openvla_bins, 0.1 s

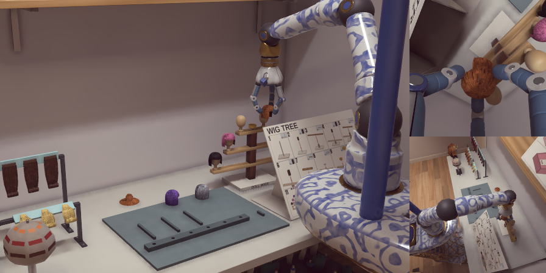R 217 -95 1818, 2 94 34, -67 -24 71, 41, tips 0 -27 146, 25 14 146, -25 14 146. Base. Camera 747, 1 -95 -30

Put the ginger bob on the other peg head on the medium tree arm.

135 126 135 129 142 131 46 128 128 128 128 128 128 128 128 128 128 128 128
